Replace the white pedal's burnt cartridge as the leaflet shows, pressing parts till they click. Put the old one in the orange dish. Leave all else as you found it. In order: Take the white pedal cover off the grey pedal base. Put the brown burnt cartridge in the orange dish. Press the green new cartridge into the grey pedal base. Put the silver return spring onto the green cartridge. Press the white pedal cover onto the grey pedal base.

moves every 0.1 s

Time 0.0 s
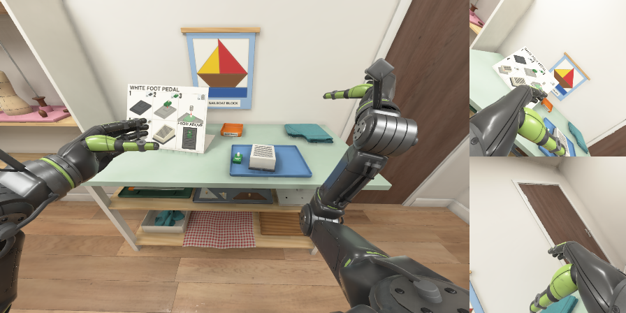C535 R573523364483509598588456519096t515488623i521606624m504606625r487607622l472604602e557607316 L448540327582508557557505418096t515512623i521394624m504394625r487393622l472396602e391603253 E478535

R500499499 L500499499
R500497499 L500497499
R500493499e500494500 L499493499e500495500
R500488498e500489499 L499488499e500489499
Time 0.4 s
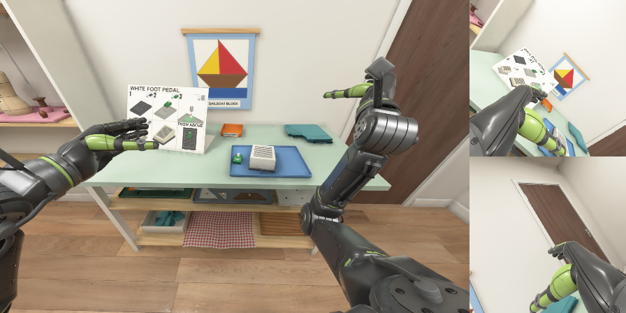C535 R573523364483509598588456519096t515488623i521606624m504606625r487607622l472604602e557607316 L448540327582508557557505418096t515512623i521394624m504394625r487393622l472396602e391603253 E478535

R499483498e500485499 L500483498e500484498
R499478499e500480500 L500479498e500480500
R500474499e500475503 L500475499e499476502
R500473498e500475504 L500474499e499476503
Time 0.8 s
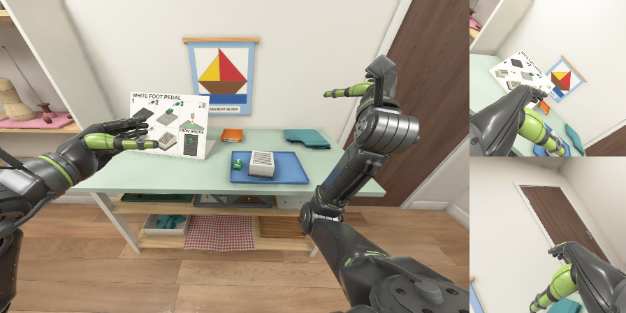C535 R573522364483509598588456519096t515488623i521606624m504606625r487607622l472604602e557607317 L448539327582508557557505418096t515512623i521394624m504394625r487393622l472396602e391603254 E478535

R500476498e500478502 L499477499e500478501
R500479499e500480499 L499479499e500480500
R499479499e500481499 L500479498e500480500
R499478498e500480500 L500478498e500479500
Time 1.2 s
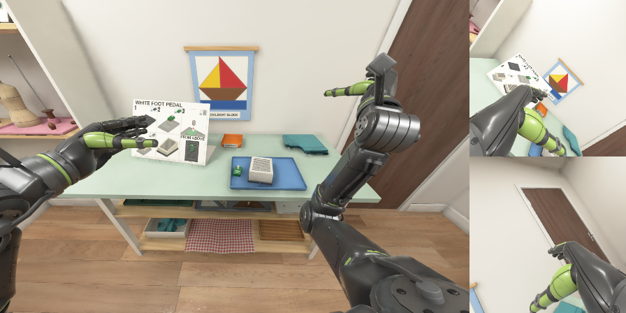C535 R573521364483509598588456519096t515488623i521606624m504606625r487607622l472604602e557605317 L448539327582509557557505418096t515512623i521394624m504394625r487393622l472396602e391602254 E478535

R500477498e500479500 L500477498e500479500
R500477498e500479500 L500478499e500479500
R500478499e500479500 L500478499e500479500
R500478499e500480500 L500478499e500479500
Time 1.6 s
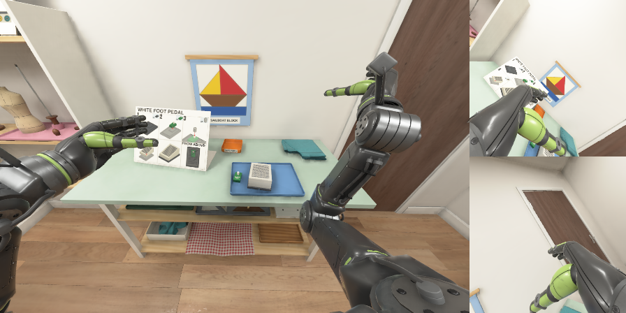C535 R573521364483509598588456519096t515488623i521606624m504606625r487607622l472604602e557606317 L448538327582508557557505418096t515512623i521394624m504394625r487393622l472396602e391603254 E478535

R500478498e500480499 L500478498e500480500
R500479498e500481499 L500479498e500480499
R499479498e500480499 L499479498e500480499
R499478498e500480500 L499479499e500480499
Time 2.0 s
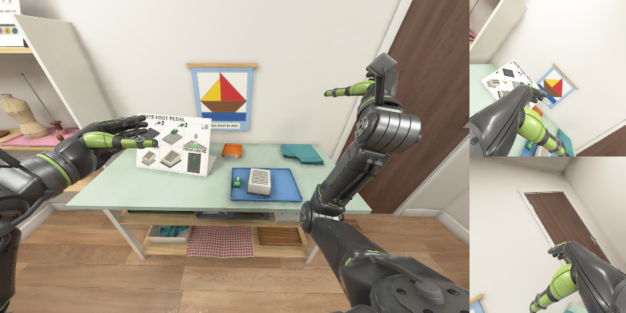C535 R573521364483509598588456519096t515488623i521606624m504606625r487607622l472604602e557606317 L448538327582508557557505418096t515512623i521394624m504394625r487393622l472396602e390603254 E478535

R500478499e500480500 L500479499e500480500
R500479499e499480500 L500479499e500480500
R500480498e499481499 L500480498e500481499
R500483498e499485496 L500483498e501484497
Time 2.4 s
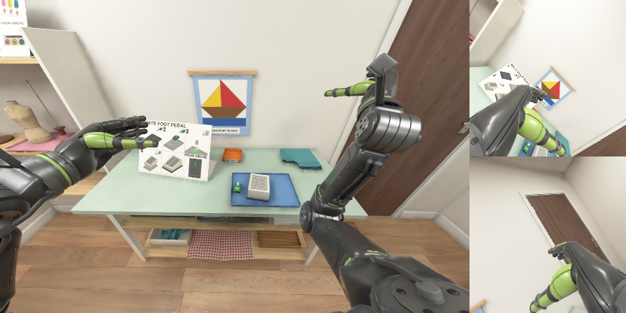C535 R573522363483509598588456519096t515488623i521606624m504606625r487607622l472604602e557606317 L448539327582509557557505418096t515512623i521394624m504394625r487393622l472396602e391603254 E478535

R500488498e499491495 L500489498e501489496
L499494498
L499498499
hold
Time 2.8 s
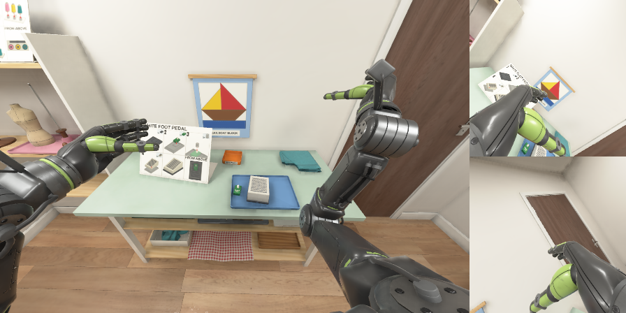C535 R573523363483509598588456519096t515488623i521606624m504606625r487607622l472604602e557607316 L448540327582508557557505418096t515512623i521394624m504394625r487393622l472396602e391603252 E478535

hold
hold
R499498499 B501499498
B507495490
B516487477
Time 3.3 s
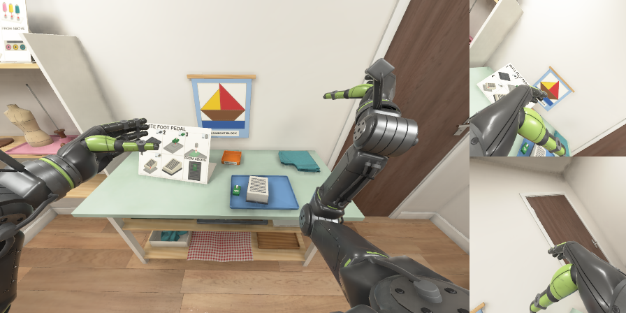C535 R573523364483509598588456519096t515488623i521606624m504606625r487607622l472604602e557607317 L448540327582508557557505418096t515512623i521394624m504394625r487393622l472396602e391603254 E478535

B525479463
B532473451
B538467441
B542462433
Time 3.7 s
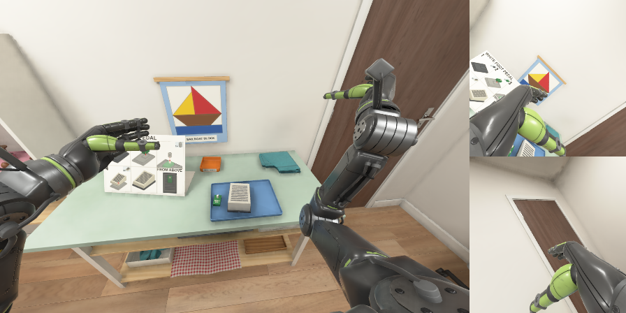C535 R573523364483509598588456519096t515488623i521606624m504606625r487607622l472604602e557607316 L448540327582508557557505418096t515512623i521394624m504394625r487393622l472396602e392603254 E478535

B545459428
B546459427
B546459428
B543461432
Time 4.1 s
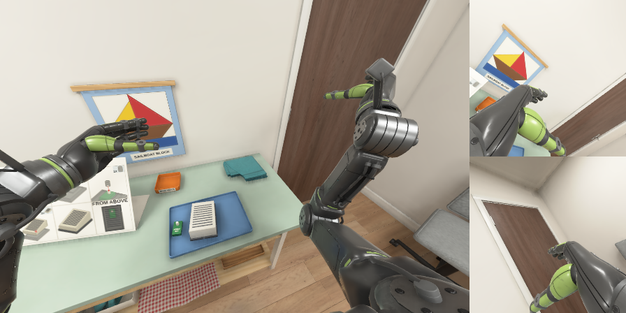C535 R573523363483509598588456519096t515488623i521606624m504606625r487607622l472604602e557607315 L448540327582508557557504418096t515512623i521394624m504394625r487393622l472396602e391603252 E478535

B539465438
B534471447
B527477458
B519484471
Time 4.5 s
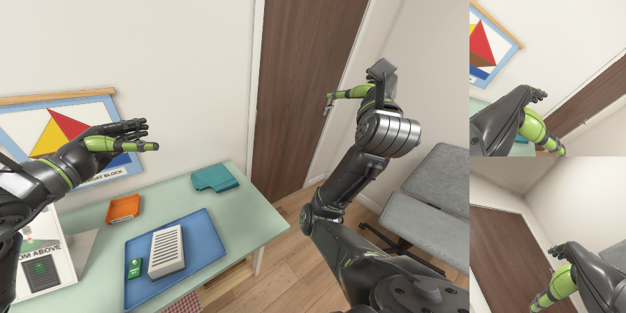C536 R573523363483509598588456519096t515488623i521606624m504606625r487607622l472604602e556606314 L448540326582509557557505418096t515512623i521394624m504394625r487393622l472396602e390603251 E478535

B510492484
hold
hold
hold
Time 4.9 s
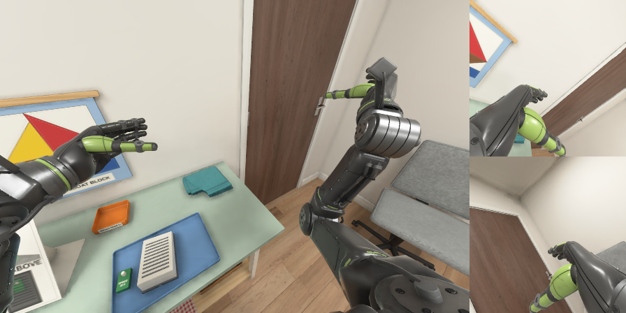C536 R572523362483509598588456519096t515488623i521606624m504606625r487607622l472604602e556606315 L448540326582508557557505418096t515512623i521394624m504394625r487393622l472396602e390603251 E478535

hold
hold
R501500501
hold
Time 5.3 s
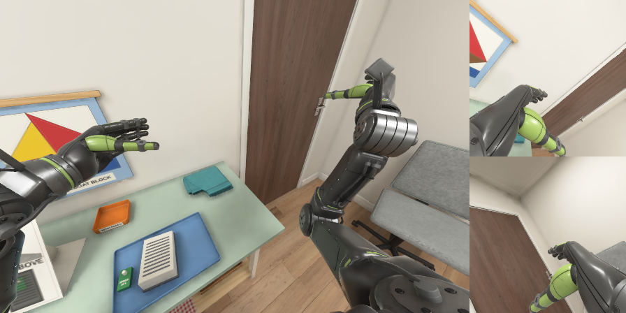C535 R573523364483509598588456519096t515488623i521606624m504606625r487607622l472604602e556607316 L448540327582509557557505418096t515512623i521394624m504394625r487393622l472396602e391603252 E478535

hold
hold
hold
E508503
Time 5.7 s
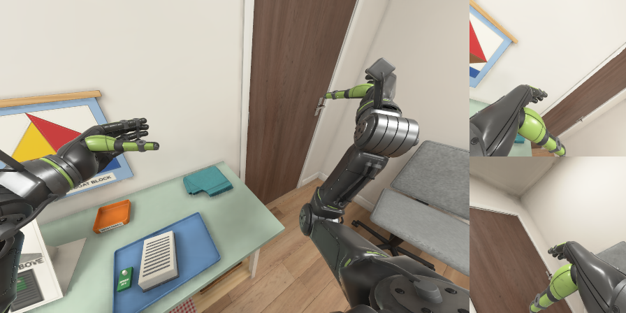C535 R573523363483509598588456519096t515488623i521606624m504606625r487607622l472604602e557607316 L448540327582508557557505418096t515512623i521394624m504394625r487393622l472396602e391603253 E478535

E530512
E562524
E595537
E619546
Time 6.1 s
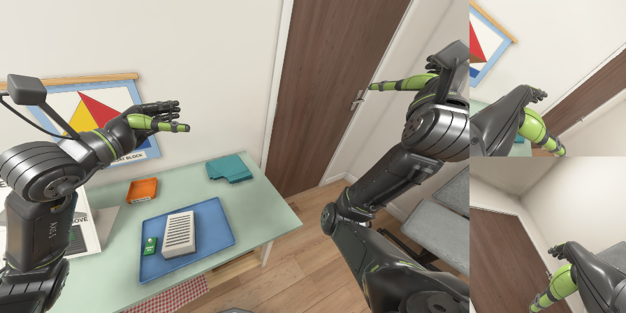C540 R600521344505509599590456500096t515488623i521606624m504606625r487607622l472604602e574605301 L470538335592508538538505408096t515512623i521394624m504394625r487393622l472396602e398601275 E491540

E628549
E621547
R499499499 E599538
E565525
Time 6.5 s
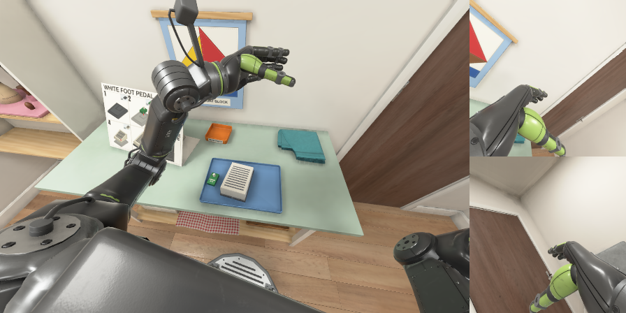C551 R642517285550509586580456459096t515488623i521606624m504606625r487607622l472604602e599601259 L522535337599508492491505400096t515512623i521394624m504394625r487393622l472396602e431597317 E518550

hold
L499499499
hold
hold
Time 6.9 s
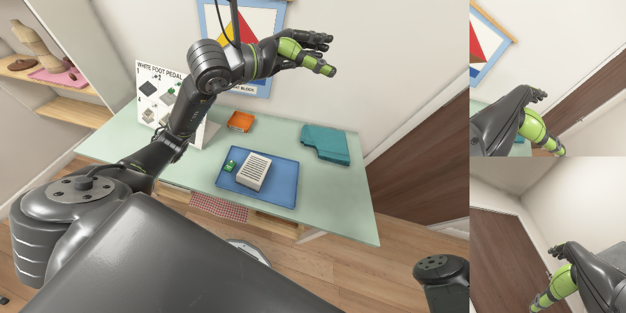C554 R649516261563509577572456446096t515488623i521606624m504606625r487607622l472604602e602600243 L539533332597508475475505403096t515512623i521394624m504394625r487393622l472396602e446596327 E528554

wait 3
Rt500498500i500503499m500501500
Rt500492496i500510495m500506497r500503499l500501499
Rt499485491i500515491m500512492r500509495l499506496
Rt501481487i500519487m500520486r500518488l498513490
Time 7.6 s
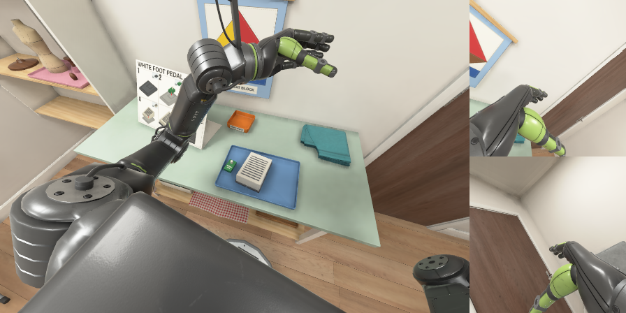C554 R649516261563509577572456446096t514476617i521616620m504615620r487613618l472607600e602600243 L539533332597508475475505403096t515512623i521394624m504394625r487393622l472396602e446596327 E528554

Rt501484487i500517486m500514489r500519486l498516486
Rt502491492m500511491l498514486
Rt499496496r500507494l499509490
Rt499499499
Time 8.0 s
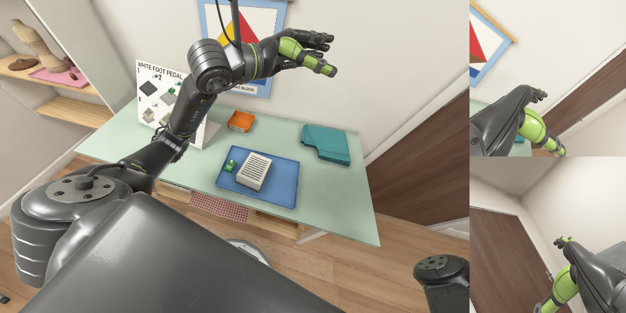C554 R649516261563509577572456446096t516464607i521629608m504629609r487629606l470621588e602600243 L539533332597508475475505403096t515512623i521394624m504394625r487393622l472396602e446596327 E528554

Rl499504496
Lt509495502i500496498m500499500
Lt540471500i501488494m500489498r500496499l500499499
Rl500501499 Lt558440485i504472483m500473493r498485494l497496497
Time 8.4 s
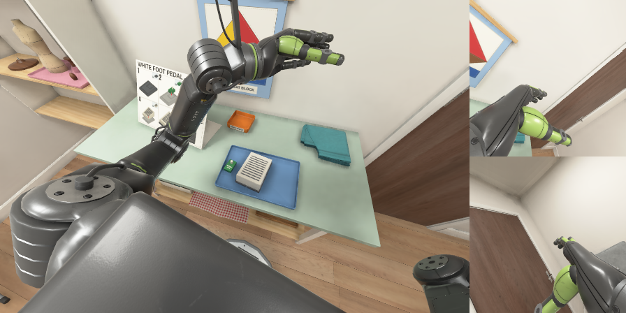C554 R649516261563509577572456446096t515464607i521630607m504630608r487631605l469625584e602600243 L539533332597508475475505403093t544495625i522389622m504386624r487390621l472396603e446596327 E528554

Lt546417464i505465474m500466486r497477489l493488491
Lt503415453i505472477m500473485r496475484l490483485
Lt481443466i502487487m501485489l491485485
Lt484475484m501491492r499491493l494490489
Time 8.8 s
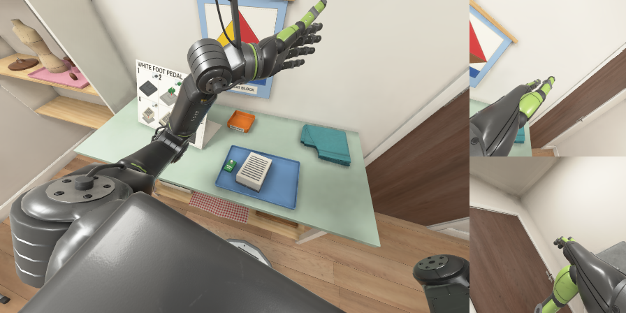C554 R649516261563509577572456446096t515464607i521630607m504630608r487631605l469625583e602600243 L539533332597508475475505403031t564402577i526359600m504353608r483363605l462381590e446596327 E528554

Lt491493497i501500500m500499498l497496495
Lt497505508i502506506m500534518r500513509l499500500
Lt489511514i503515513m500589509r503560517l504532518
Lt482517515i502520515m501601464r506595487l513573507
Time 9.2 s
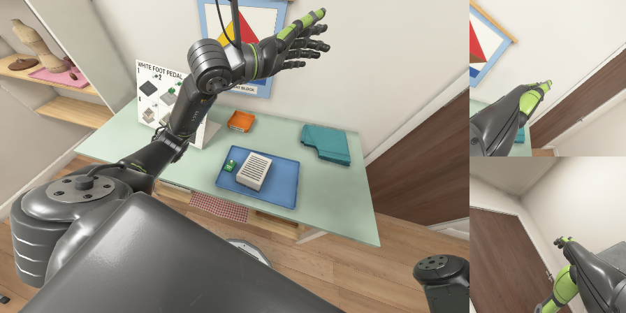C554 R649516261563509577572456446096t515464607i521630607m504630608r487631605l469625583e602600243 L539533332597508475475505403000t553407588i529372612m504420623r485404621l464399602e446596327 E528554

Lt476517510i501521512m501565439r506580447l517578470
Lt484511504i500513506r504538445l509547452
Lt493503499i500505501
Lt499503501i500504501m500499496l503500489
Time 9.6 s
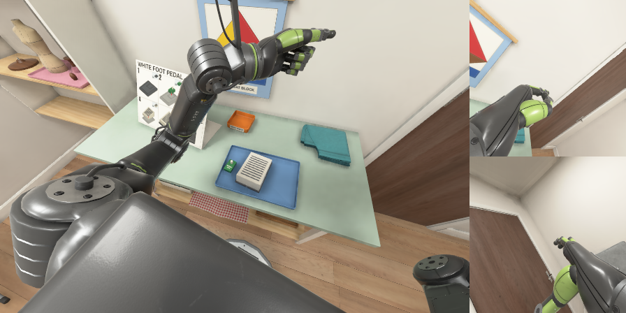C554 R649516261563509577572456446096t515464607i521630607m504630608r487631605l469625583e602600243 L539533332597508475475505403000t533420594i528393624m505460565r491464563l477464558e446596327 E528554

Lt500501501i500498498r500499495l501499495
Lt499501500i501496497
L499500498500501500500t500501500i501495497r499498497
L500502496499502501500t500501500i501496497
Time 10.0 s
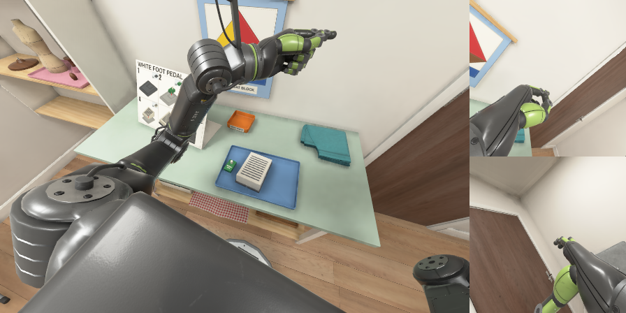C554 R649516261563509577572456446096t515464607i521630607m504630608r487631605l469625583e602600243 L540534331596509474474504404000t533422595i529394624m505460564r490462559l478463555e446596327 E528554

L500504494498504501500i500496497
L501506491498505501500i500496497
L501508490497506502500i500496497e493500500
L501509488496508503500i501496497e491498501
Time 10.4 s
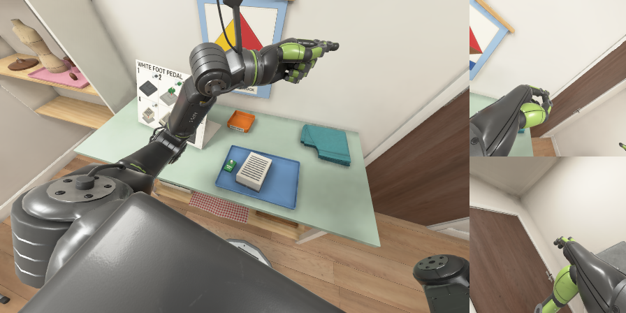C554 R649516261563509577572456446096t515464607i521630607m504630608r487631605l469625583e602600243 L540537328594510468467500405000t533422595i528394624m505459564r490462559l478463555e444596327 E528554

L501510486495509503500i501496497e491499500
L500512483495510503500i501496497e491501498
L499512481494511502500i500496497e489501498
L498512480492512503500i500496497e488500499
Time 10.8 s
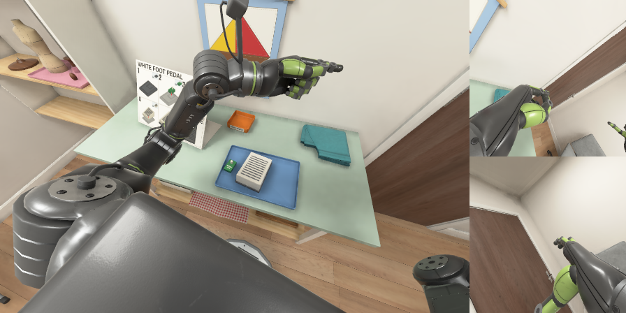C554 R649516261563509577572456446096t515464607i521630607m504630608r487631605l469625583e602600243 L541543320587510451452490413000t533422595i528394624m505459564r490462559l478463555e440596326 E528554

L497512479490513503500i500496497e488498499
L495512478489514503500i501496497e487500498
L493512478488514503500i501496497e486500497
L492510477487514502500i501496497e485499497
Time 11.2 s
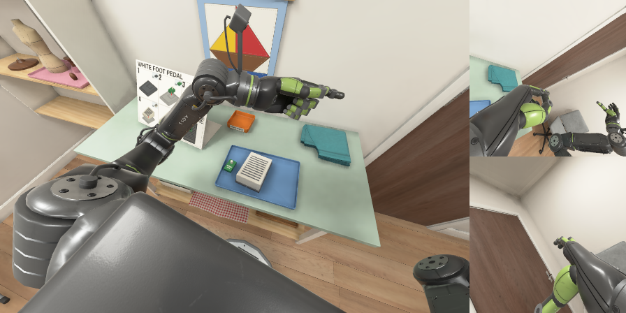C554 R649516261563509577572456446096t515464607i521630607m504630608r487631605l469625583e602600243 L539548311576505435438475426000t533422595i528394624m505459564r490462559l478463555e434596325 E528554

L491508477485514502500e484498497
L489506478483514502500i500496497e484498497
L487504480481514502500i500496497e483498496
L486501483479513502500e483498496
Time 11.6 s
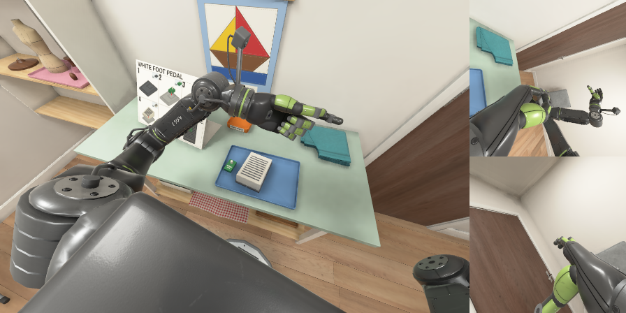C554 R649516261563509577572456446096t515464607i521630607m504630608r487631605l469625583e602600243 L533550300559485421425455453000t533422595i528394624m505459564r490462559l478463555e427596324 E528554

L485498486477511501500i501496497e482497495
L485496489476510501500i501496497e482496495
L485494494474509502500i501496497e482496494
L487492499473508502500i500496497e483494495
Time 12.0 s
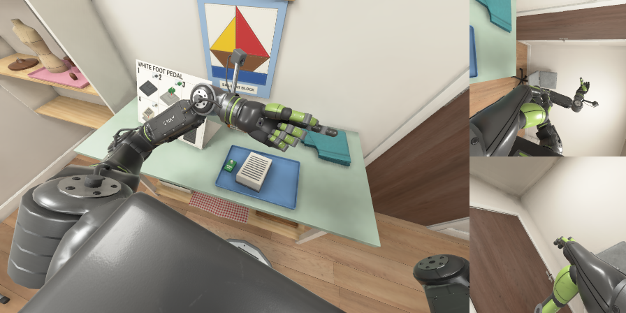C554 R649516261563509577572456446096t515464607i521630607m504630608r487631605l469625583e602600243 L528548296549460423421442480000t533422595i528394624m505459564r490462559l478463555e419594321 E528554

L488491504471506502500i500496497e482494494
L489492510470504502500i500496497e482495493
L490494516469502503500i501496497e482494493
L492496521468500504500i501496497e482493493
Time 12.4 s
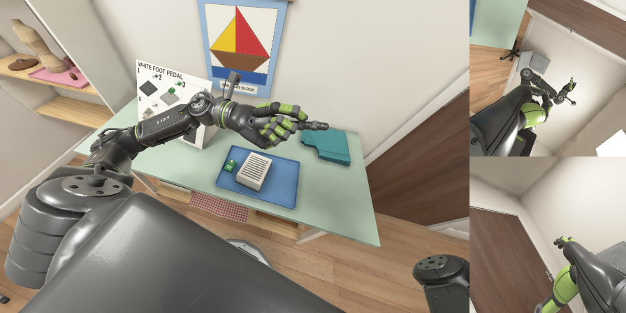C554 R649516261563509577572456446096t515464607i521630607m504630608r487631605l469625583e602600243 L523544302547431445423437513000t533422595i528394624m505459564r490462559l478463555e411591319 E528554

L493499526467498504500i501496497e481492492
L494503530467496505500i501496497e483491492
L495509534467495507500i500496497e483490492
L495514536467494507500i500496497e483490492
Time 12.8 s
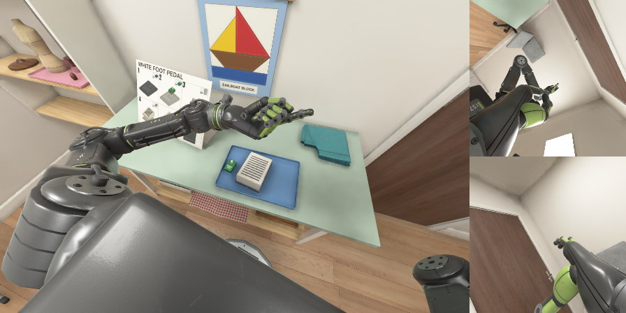C554 R649516261563509577572456446096t515464607i521630607m504630608r487631605l469625583e602600243 L521546319556418492427446542000t533422595i528394624m505459564r490462559l478463555e403586315 E528554

L495521537467493508500i500496497e485489493
L494527537468492509500i501496498e485488493
L492532535468491510500e485488492
L490536532468491511500e486488492
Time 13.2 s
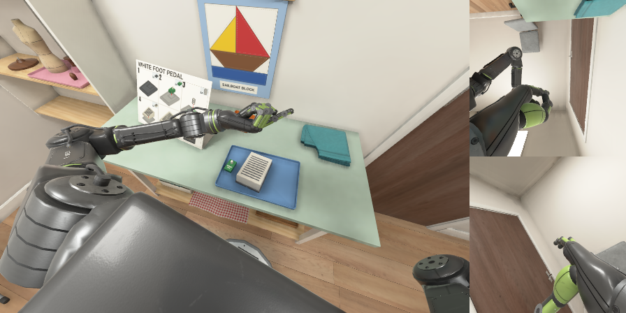C554 R649516261563509577572456446096t515464607i521630607m504630608r487631605l469625583e602600243 L518559337565434538427460556000t533422595i528394624m505459564r490462559l478463555e396581312 E528554

L487541530469491512500e486487492
L485544526470491512500e487487492
L482546521470490512500e488487492
L480547516471491512500e489486493
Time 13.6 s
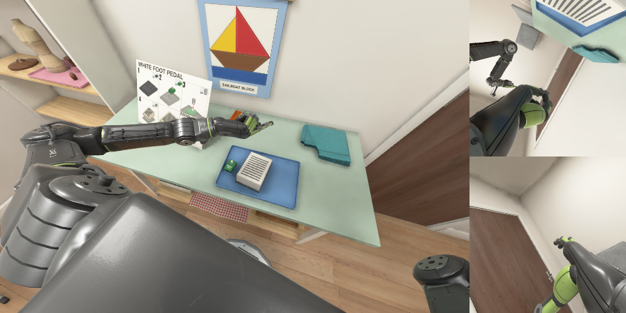C554 R649516261563509577572456446096t515464607i521630607m504630608r487631605l469625583e602600243 L511581350566471569425474561000t533422595i528394624m505459564r490462559l478463555e390575308 E528554

L478547511472491512500e490486493
L477545507472491512500
L476543502473492511500
L474541499475493510500
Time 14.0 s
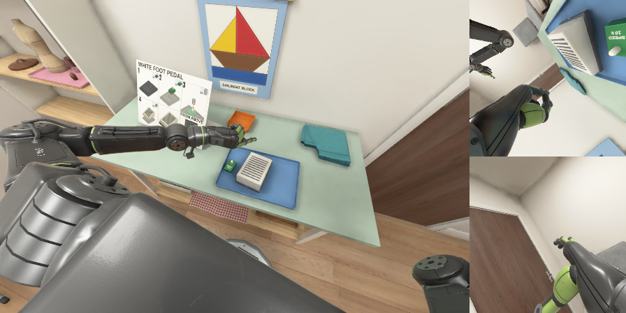C554 R649516262563509577572456446096t515464607i521630607m504630608r487631605l469625583e602600243 L502601353559509580421485560000t533422595i528394624m505459564r490462559l478463555e386570305 E528554

L474538495476493509500
L475534492477493509500
L476530489478494508500
L477526488480494507500
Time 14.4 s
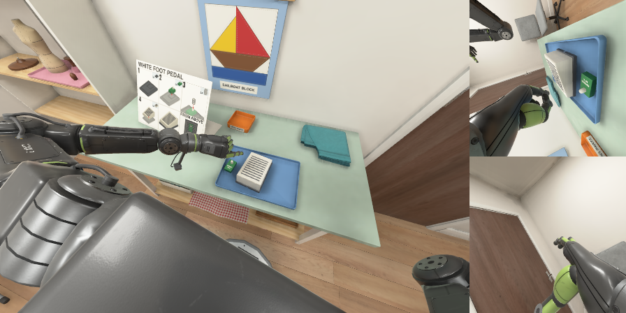C554 R649516262563509577572456446096t515464607i521630607m504630608r487631605l469625583e602600243 L490619349546547575416496554000t533422595i528394624m505459564r490462559l478463555e384564303 E528554

L478523487481495506500
L479520487482495505500
L481516487484496504500
L484513487485496504500
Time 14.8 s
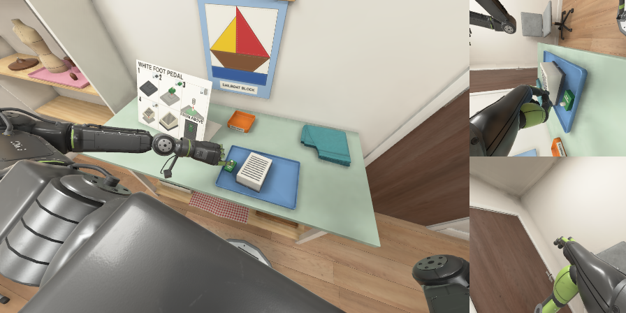C554 R649516262563509577572456446096t515464607i521630607m504630608r487631605l469625583e602600243 L481629343537568563413503548000t533422595i528394624m505459564r490462559l478463555e382559301 E528554

L486510488487496503500
L487509489489496503500
L489507490491497502500
L492505492492498502500
